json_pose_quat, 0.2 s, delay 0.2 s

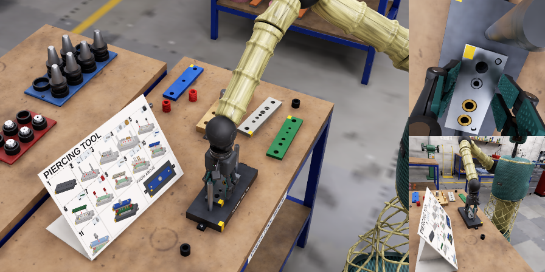R 729 92 63, -1 0 -100, 92 -38 -1, 56. Base. Camera 651 1275 1387, 8 -73 -68, -99 -10 0
{"arm": {"position": [0.729, 0.092, 0.063], "rotation": [0.002, -0.831, -0.557, 0.004], "gripper": 0.056}, "base": [0.000, 0.000, 0.000]}

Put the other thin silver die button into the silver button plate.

{"arm": {"position": [0.731, 0.089, 0.076], "rotation": [0.001, -0.833, -0.553, 0.004]}}
